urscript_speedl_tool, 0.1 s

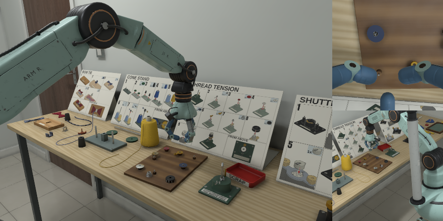R 57 358 832, 1 100 -1, -41 2 91, 30, tips 0 -23 132, 20 11 132, -20 12 133. Camera 459, -1 28 96, 100 2 0

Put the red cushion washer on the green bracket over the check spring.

speedl(in_tool([0.055, 0.252, 0.057, 0.02, -0.01, 0.30]), a=5)
rq_move(202)
set_thumb([0.000, 0.000, 0.000])
set_index([0.000, 0.000, 0.000])
set_middle([0.000, 0.000, 0.000])
